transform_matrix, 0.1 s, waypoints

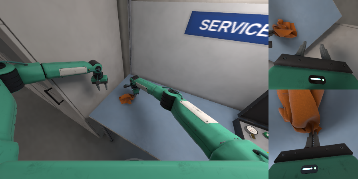R 735 -5 14, 0 -1 -100, 96 29 0, 3. L 660 261 193, 0 0 -100, -11 99 0, 48. Base. Head 0 46. Camera 138 2 723, 70 0 -72, 0 -100 0
right matrix: -0.292 0.956 -0.002 0.735 0.956 0.292 -0.008 -0.005 -0.007 -0.004 -1.000 0.014; gripper: 0.003
left matrix: -0.994 -0.106 -0.001 0.660 -0.106 0.994 0.000 0.261 0.001 0.000 -1.000 0.193; gripper: 0.048
base: 0.000 0.000 0.000
head: 0.000 0.798

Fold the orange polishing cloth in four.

right matrix: -0.300 0.954 0.000 0.733 0.954 0.300 -0.010 -0.007 -0.010 -0.003 -1.000 0.014; gripper: 0.002
left matrix: -0.994 -0.106 -0.001 0.660 -0.106 0.994 0.001 0.261 0.001 0.001 -1.000 0.193
head: 0.016 0.796
